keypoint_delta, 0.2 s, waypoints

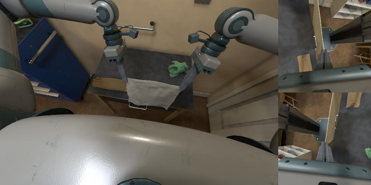R 203 423 224, -26 91 -32, 15 37 92, 2. L -68 430 269, 15 91 -39, -14 -37 -92, 2. Base. Camera 1471, 0 91 41, 100 0 0

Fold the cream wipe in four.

R504511524501503505503504514 L503512524502502504503503513 B500500500
